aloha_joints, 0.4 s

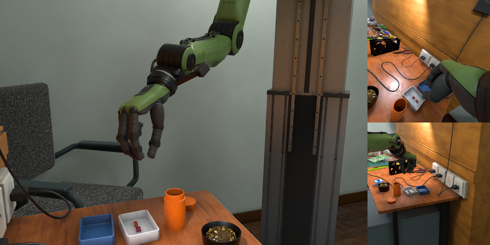R joints 13 7 70 -38 25, 592 -225 148, 19 13 -97, 93 -35 13, 16, tips 15 31 124, 23 62 125, 6 62 125, -10 40 66. Torso joints 911. Camera 1073 99 323, -88 -44 -20, -45 90 0
[0.226, 0.127, 1.230, -0.664, 0.438, 0.16, 0.015, 0.031, 0.124, 0.023, 0.062, 0.125, 0.006, 0.062, 0.125, -0.010, 0.040, 0.066, 0.911]

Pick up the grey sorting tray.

[0.251, 0.110, 1.200, -0.673, 0.411, 0.16, 0.015, 0.031, 0.124, 0.023, 0.062, 0.125, 0.006, 0.063, 0.125, -0.010, 0.040, 0.066, 0.911]
